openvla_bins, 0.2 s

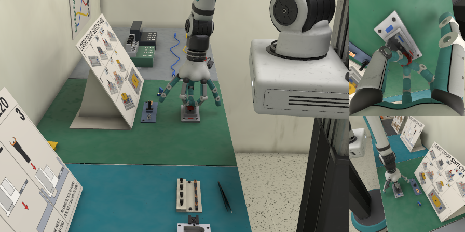R 53 -37 1426, -9 93 35, 5 36 -93, 4, tips 0 -9 132, 93 -31 143, 7 9 133, -6 8 133, -94 -31 143. Camera 1442, 1 -90 -43

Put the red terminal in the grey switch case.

128 132 130 128 128 129 0 128 128 128 128 128 128 128 128 128 128 128 128 128 128 128
